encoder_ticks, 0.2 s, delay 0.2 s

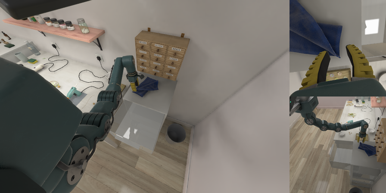R joints -111 44 12 41 -8 -105 100, -102 521 952, 17 -6 -98, 15 -98 9, 46. Torso joints 377. Base. Head 113 54. Camera 171 67 1565, -23 53 -81, 92 40 0
785,2552,2189,2518,1956,858,3187,46,377,0,0,2048,3337,2668

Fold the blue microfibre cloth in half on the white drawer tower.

824,2478,2239,2606,2019,843,3331,45,377,0,0,2048,3336,2667
